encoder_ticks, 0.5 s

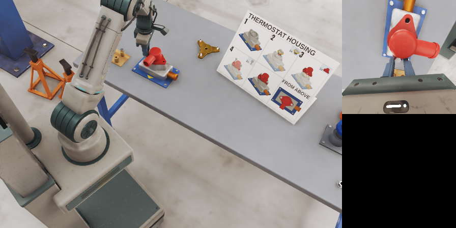R joints -10 39 20 103 -19 41 98, 524 221 110, 0 1 -100, -84 -54 0, 22. Torso joints 513. Base. Camera -93 -567 1144, 38 38 -84, 73 -68 2
1930,2497,2277,3218,1831,2514,3166,22,513,0,0,2048

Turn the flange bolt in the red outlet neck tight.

1848,2486,2165,3215,1940,2498,3558,22,514,0,0,2048
